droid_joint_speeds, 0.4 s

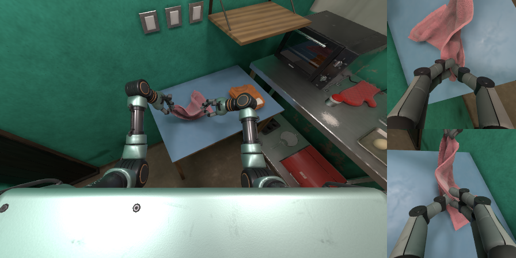R joints 15 -2 91 44 -81 -10, 582 -62 176, 35 71 -61, 87 0 50, 0, tips 0 -7 146, 12 3 147, -12 2 147. L joints 21 -3 95 20 -95 2, 587 123 180, 31 -40 -86, -94 0 -34, 0, tips 0 9 146, 12 -2 147, -12 -7 147. Torso joints 811. Base. Head 0 60. Camera 122 -1 755, 50 0 -87, 0 -100 0

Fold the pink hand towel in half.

[0.00, 0.00, -0.01, 0.00, 0.00, 0.00, 1.00, 0.000, 0.000, 0.000, 0.000, 0.000, 0.000, 0.000, 0.000, 0.000, 0.00, 0.00, -0.01, 0.00, 0.00, 0.00, 1.00, 0.000, 0.000, 0.000, 0.000, 0.000, 0.000, 0.000, 0.000, 0.000, 0.000, -0.001, 0.001, 0.000, 0.00, 0.00]
